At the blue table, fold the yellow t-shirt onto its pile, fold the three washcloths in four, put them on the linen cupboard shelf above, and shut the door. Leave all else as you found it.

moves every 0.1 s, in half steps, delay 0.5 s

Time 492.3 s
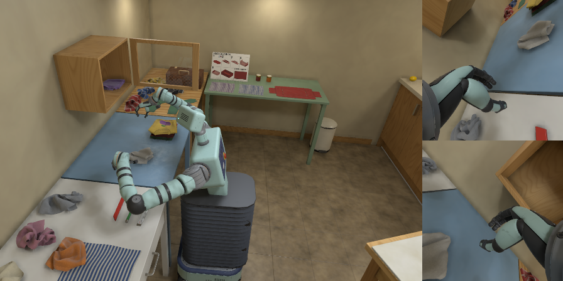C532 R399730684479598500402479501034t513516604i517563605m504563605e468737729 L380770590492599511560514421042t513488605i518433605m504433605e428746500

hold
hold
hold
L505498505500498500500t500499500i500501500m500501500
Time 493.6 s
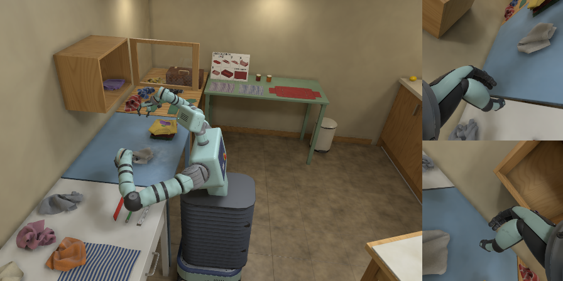C532 R400730686479598501402479502034t513516604i517563605m504563605e472737729 L382771596491599511563514424032t513482604i518438605m504436605e423746505

L527512558498478498500
L525512558498478498500
L525512558500478500500
L525514556500478500500
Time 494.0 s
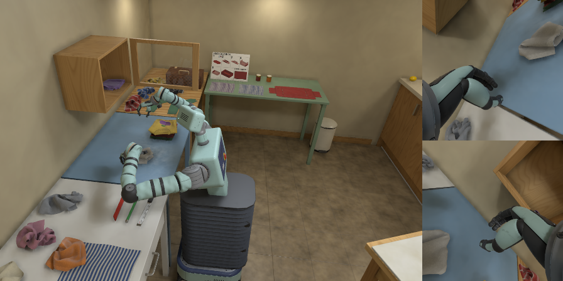C532 R400731686479598501402479502034t513516604i517563605m504563605e472737729 L388773609491599508575512435025t513477604i518441605m504439605e417744517

L525516556498478498500
L523516555500478498500
L521518553500478498500
L521522553500478498500
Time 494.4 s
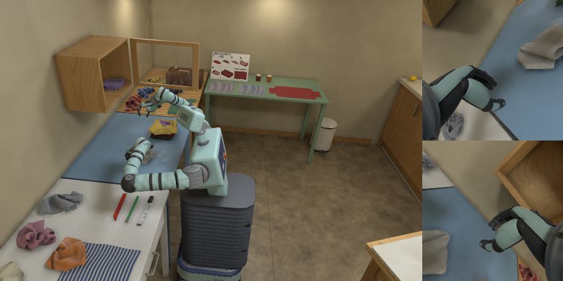C532 R400731686479598501402479502034t513516604i517563605m504563605e472737729 L393776622492600505585509448033t513484604i518438605m504438605e413743533

L521526553500478498500
L519528551500478498500
L517524543500482498500
L514518532500486500500
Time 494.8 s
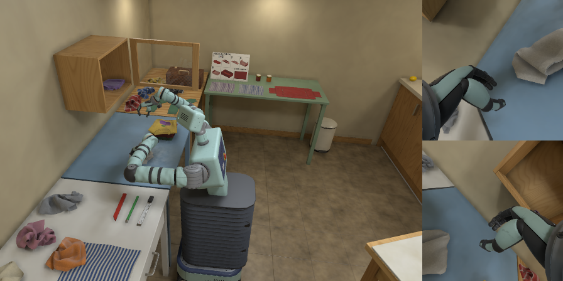C532 R400731686479598501402479502034t513516604i517563605m504563605e472737729 L398780635493600503593508463033t513484604i518438605m504438605e413741551

L509512521500490500500
L507506511500494500500
L504502503
L502498498
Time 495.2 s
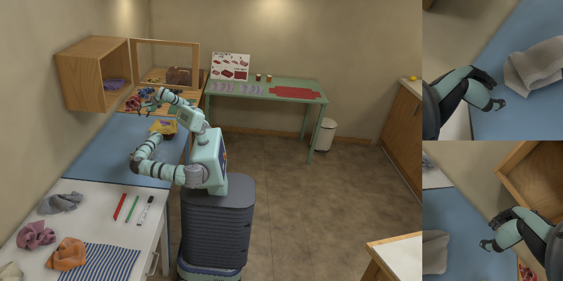C532 R400731686479598501402479502034t513516604i517563605m504563605e472737729 L402787648494600501598506480033t513484604i518438605m504438605e417742568

L502496498502500500500
hold
hold
L500498498500498500500t500498500i500502500m500502500
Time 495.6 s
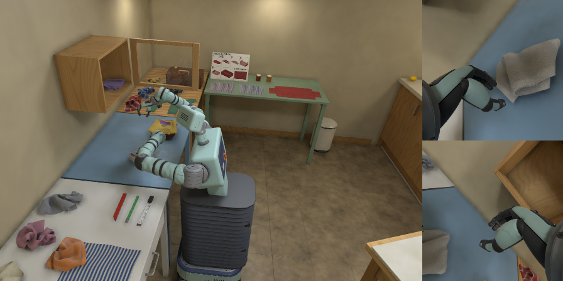C532 R400731686479598501402479502034t513516604i517563605m504563605e472737729 L404790653495600500599505488033t513484604i518438605m504438605e420743576

L498500498500496500500t500494500m500501500
L496504497500494500500t500499500i500501500m500501500
L494506499500494498500t500494499i500503500m500502500
L494508499500492498500t500502500i500500501m500501500
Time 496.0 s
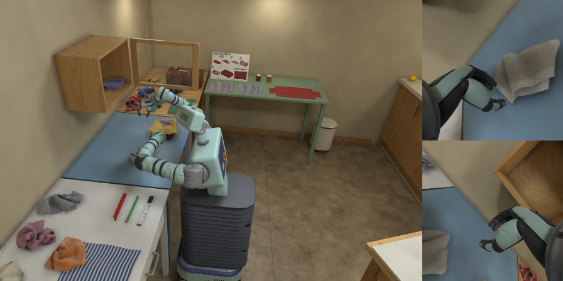C532 R400731686479598501402479502034t513516604i517563605m504563605e472737729 L404790654495600501599505488033t513484604i518438605m504438605e420743576

L496510499500492498500
L496512499500490500500i500499500
L496514497500490500500
L496516497500492498500
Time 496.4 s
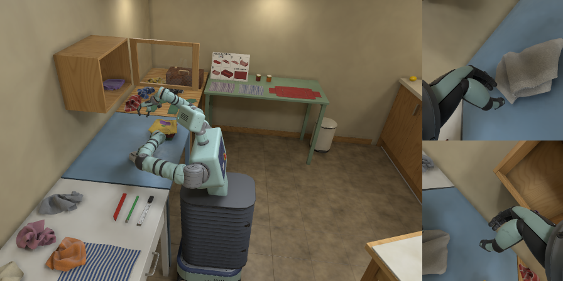C532 R400731686479598501402479502034t513516604i517563605m504563605e472737729 L403792654495600500600505492029t513481604i518439605m504439605e421744576

L496516497500494498500
L498518498500496498500
L498520498500496498500
L500514498
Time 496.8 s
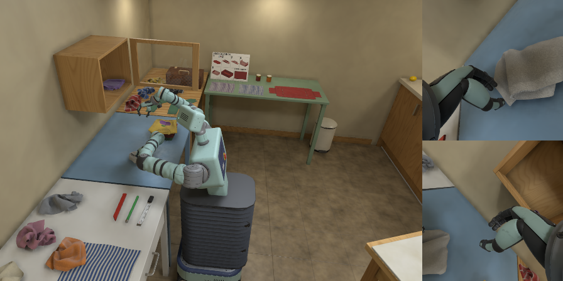C532 R400731686479598501402479502034t513516604i517563605m504563605e472737729 L401795654496600500600504499029t513482604i518440606m504440605e422745578

L502506498
L502502498
hold
hold
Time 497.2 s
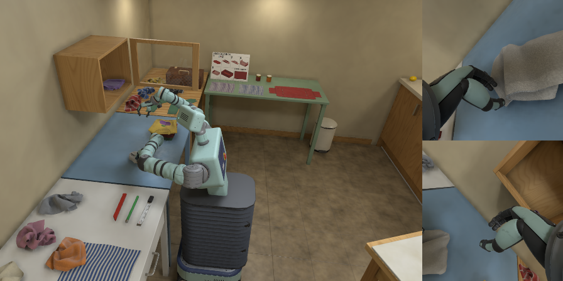C532 R400731686479598501402479502034t513516604i517563605m504563605e472737729 L400799654498600500600502503030t513482604i518440605m504440605e423748580

hold
hold
hold
hold
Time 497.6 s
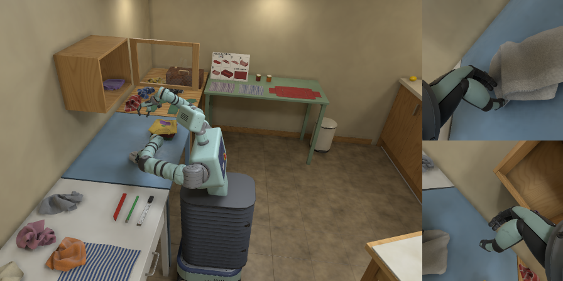C532 R400731686479598501402479502034t513516604i517563605m504563605e472737729 L400802654498600500600502504030t513482604i518440605m504440605e423749580

L502498498
Lt499500500
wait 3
L503500496
Lt500500501
L500498498
L500498498500498500500i500499500
hold
hold
Lt501495499i500502500m500502500
Lt501493499i500504500m500504500
Lm500504500
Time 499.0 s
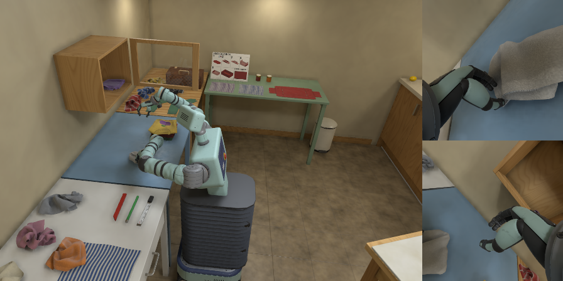C532 R400731686479598501402479502034t513516604i517563605m504563605e472737729 L400802654498600500600502504029t512482605i518440605m504440605e423749580

Lt500495500i500504500m500504500
L502500498i500504500m500504500
Lt500497500i500505500m500504500
Lt500495500i500505500m500504500
Li500506500m500505500
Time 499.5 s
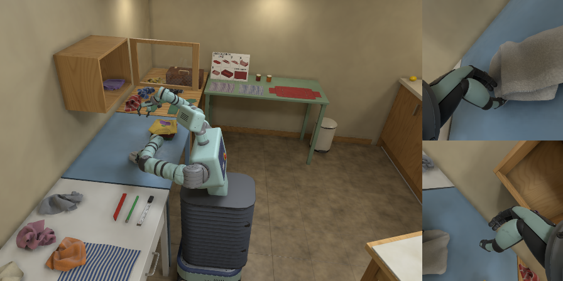C532 R400731686479598501402479502034t513516604i517563605m504563605e472737729 L400802654498600500600502504025t513479605i518441605m504442605e424749580

Lt500495500i500506500m500505500
Lt500494499i500507499m500505500
Lt500494499i500508499m500505500
Lt500494499i500507499m500505500
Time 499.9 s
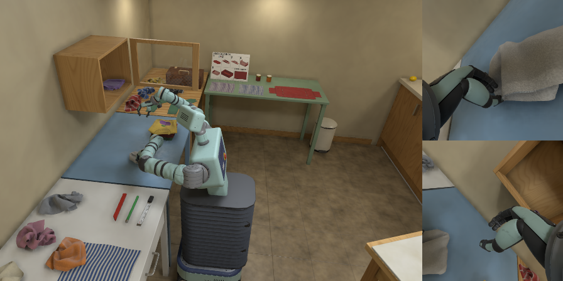C532 R400730686479598501402479502034t513516604i517563605m504563605e472737729 L400802654498600500600502505017t513475605i518444605m504447605e424749580

L504498497t500495500i500507500m500505500
Lt500496500i500501500m500506500
L502500498t500499499i500501498m500507499
Lt501490497i499510497m500504498
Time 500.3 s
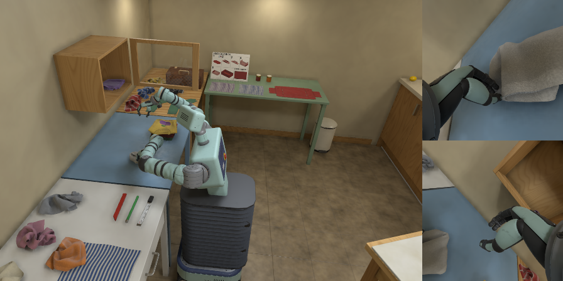C532 R400731686479598501402479502034t513516604i517563605m504563605e472737729 L400802654498600500600502505007t513470605i518449606m504452605e424749580

Lt502479493i499516494m500507496
Lt503470487i498522491m501510494
Lt504468485i497521490m501511493
hold
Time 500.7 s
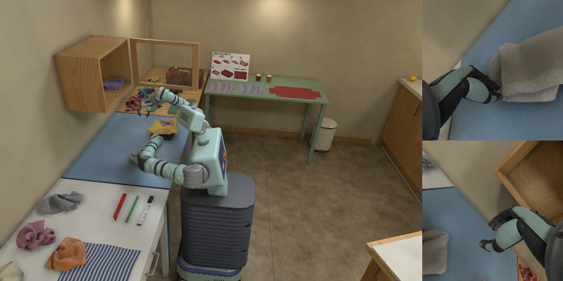C532 R400731686479598501402479502034t513516604i517563605m504563605e472737729 L400801654498600500600502505003t513469606i518452607m503456607e423749580

hold
hold
hold
hold
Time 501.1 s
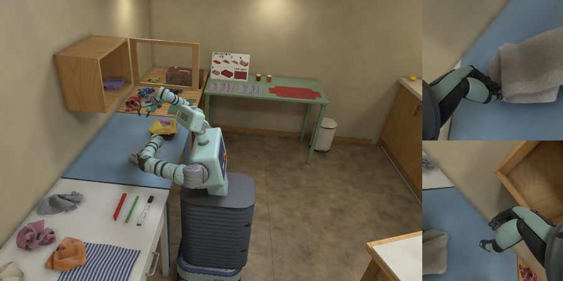C532 R400731686479598501402479502034t513516604i517563605m504563605e472737729 L400802654498600500600502505000t513469606i520456606m503457607e424749580

hold
hold
L503502496
hold
L502500498
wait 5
L503496496
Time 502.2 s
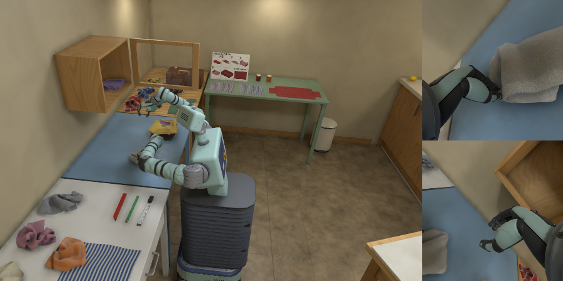C532 R400731686479598501402479502034t513516604i517563605m504563605e472737729 L400802654498600500600502505000t513469606i518456606m507457606e424749580

L501494496
L501490496
L501484494502502502500
L501476492
L503472490500502502500
L502468488499502504500
L502464486
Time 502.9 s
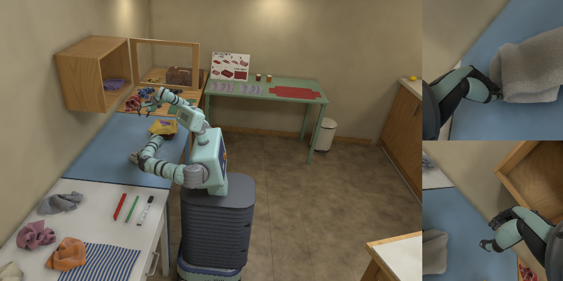C532 R400731686479598501402479502034t513516604i517563605m504563605e472737729 L400801654498600500600502504000t513469606i518456606m507457606e423749580

L500460484501502504500
L498454482503502504500
L497452479506502503500
L495454479506502503500
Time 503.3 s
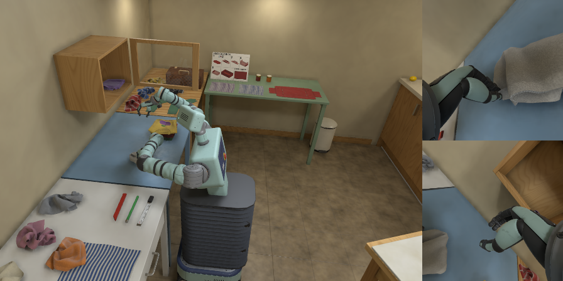C532 R400730686479598501402479502034t513516604i517563605m504563605e472737729 L400796653497600500600503503000t513469606i518456606m507457606e422747578

L493454477505502505500i498521490
L493452477505502505500
L491452475506502503500
L489454474506502503500
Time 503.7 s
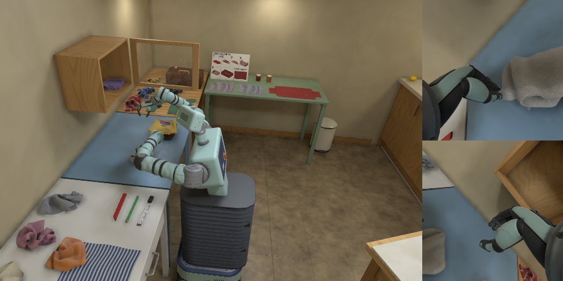C532 R400731686479598501402479502034t513516604i517563605m504563605e472737729 L399788649494600502600506501000t513469606i518456606m507456606e420742574

L489454476507502505500
L491454479507502505500
L491452479506502503500
L489452478506502503500
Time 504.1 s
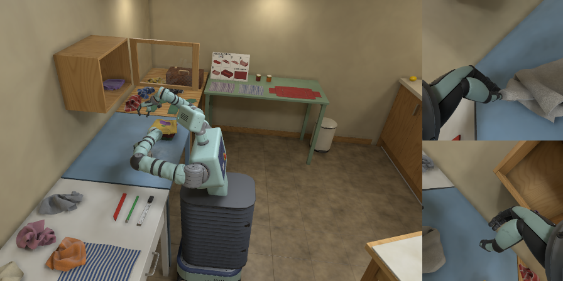C532 R400731686479598501402479502034t513516604i517563605m504563605e472737729 L397778645491599507600509500000t513469606i518456606m507457606e417737568

L488454480506502503500
L488454482506502501500
L490452485504502501500
L488452484504502501500
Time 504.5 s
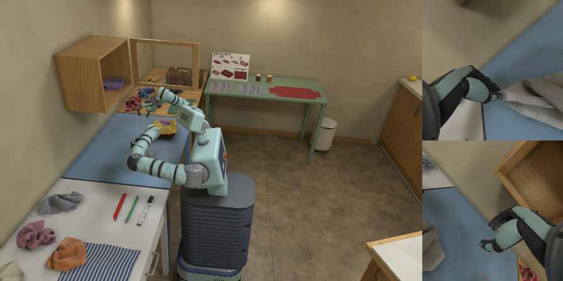C532 R400731686479598501402479502034t513516604i517563605m504563605e472737729 L394768640488598512599512499000t513469606i518456606m507457606e415733561

L486452484506502501500
L486452482506502501500
L486452484506502501500
L486450486506502499500
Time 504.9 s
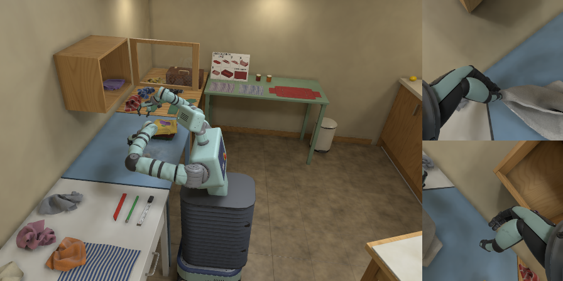C532 R400731686479598501402479502034t513516604i517563605m504563605e472737729 L391758637487598517599513498000t513469606i518456606m507457606e414729555

L486450486506504499500
L486452486
L485452488504502501500
L487450488506502501500
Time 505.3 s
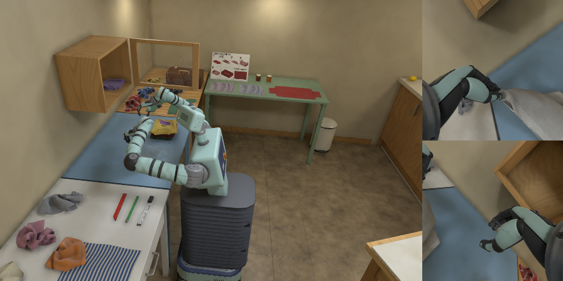C532 R400731686479598501402479502034t513516604i517563605m504563605e472737729 L388748634487597521599514497000t513469606i518456606m507457606e414725551

L489450489506502501500
L491450489506502501500
L491450491506502499500e502494502
L491450493504502499500
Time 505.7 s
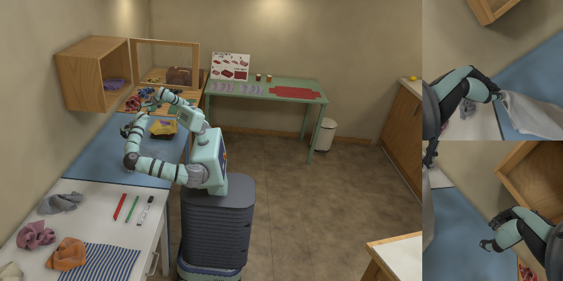C532 R400731686479598501402479502034t513516604i517563605m504563605e472737729 L384738631488596524599513495000t513469606i518456606m507457606e415722548

L493450493504500499500
L495448491504500497500
L495450491
L495452493504500499500
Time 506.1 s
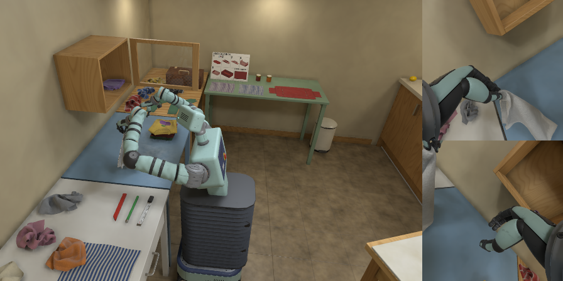C532 R400731686479598501402479502034t513516604i517563605m504563605e472737729 L381728630489595529599513494000t514469606i518456606m507457606e416718546

L495456495504500499500
L497460494502500498500
L499466494502500498500
L499470496
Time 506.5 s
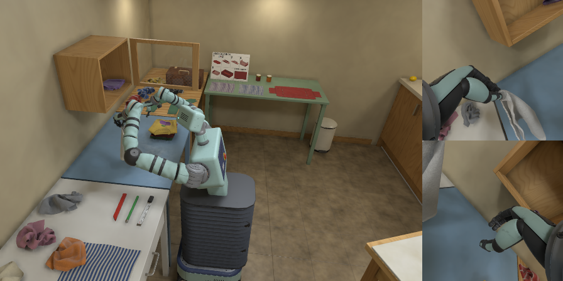C532 R400731686479598501402479502034t513516604i517563605m504563605e472737729 L379717629492595532599511494000t514469606i518456606m507457606e417714547

L501474496502500500500
L501480496502500500500
L501486496502500500500
hold
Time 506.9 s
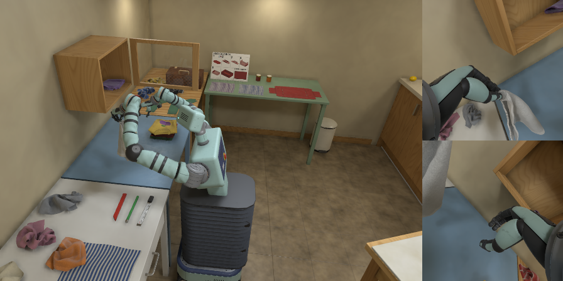C532 R400731686479598501402479502034t513516604i517563605m504563605e472737729 L378708628493594533599510494000t513469606i518456606m507457606e419709549

L502494498
hold
hold
hold
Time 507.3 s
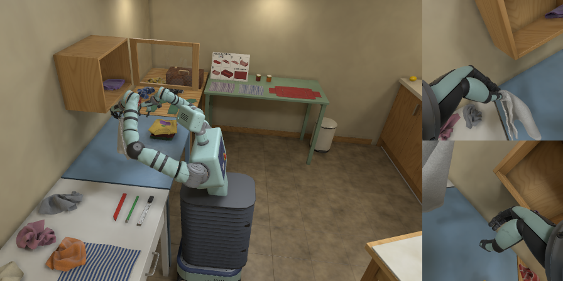C532 R400731686479598501402479502034t513516604i517563605m504563605e472737729 L377704628494594534599509494000t514469606i518456606m507457606e420707550

hold
hold
hold
hold
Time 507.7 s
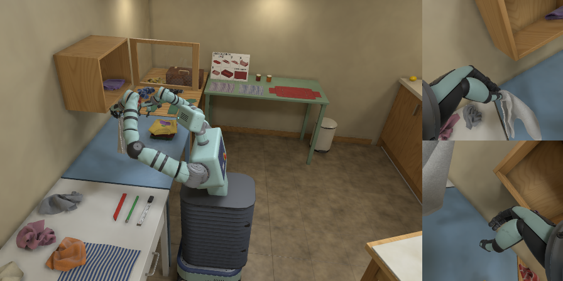C532 R400731686479598501402479502034t513516604i517563605m504563605e472737729 L377703628494594535599509494000t514469606i518456606m507457606e420706551

hold
L503496494
hold
hold
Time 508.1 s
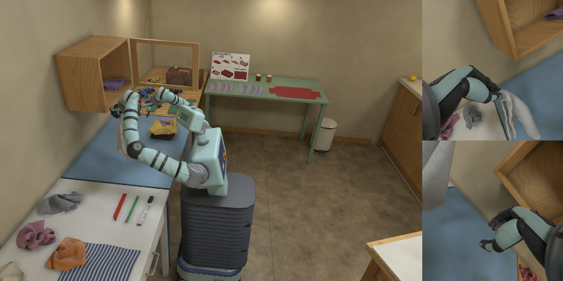C532 R400731686479598501402479502034t513516604i517563605m504563605e472737729 L377703628494594535599509494000t514469606i518456606m507457606e420706551

hold
hold
hold
hold
